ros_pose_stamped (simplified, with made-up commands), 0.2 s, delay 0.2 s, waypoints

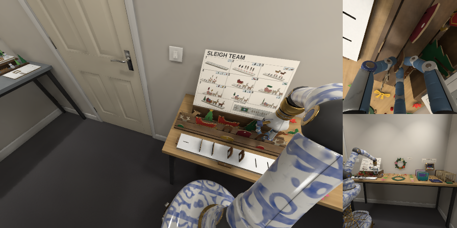R 485 -176 62, 0 0 -100, 100 -5 0, 16, tips 0 -16 147, 14 8 146, -14 8 146. Base. Head 16 48. Camera 16 173 605, 65 19 -74, 28 -96 0
pose: {position: {x: 0.4846, y: -0.1761, z: 0.0624}, orientation: {x: 0.724, y: 0.690, z: 0.001, w: 0.000}}
gripper: {position: 0.0158}
thumb: {thumb_x: 0.0000, thumb_y: -0.0162, thumb_z: 0.1469}
index: {index_x: 0.0135, index_y: 0.0079, index_z: 0.1464}
middle: {middle_x: -0.0137, middle_y: 0.0078, middle_z: 0.1464}
base: {forward: 0.0000, left: 0.0000, turn_left: 0.000}
head: {pan: 0.288, tilt: 0.832}

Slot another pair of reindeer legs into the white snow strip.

pose: {position: {x: 0.4847, y: -0.1760, z: 0.0612}, orientation: {x: 0.723, y: 0.691, z: 0.001, w: 0.002}}
gripper: {position: 0.0087}
thumb: {thumb_x: 0.0000, thumb_y: -0.0102, thumb_z: 0.1469}
index: {index_x: 0.0095, index_y: 0.0059, index_z: 0.1464}
middle: {middle_x: -0.0097, middle_y: 0.0058, middle_z: 0.1464}
base: {forward: -0.0001, left: -0.0001, turn_left: 0.000}
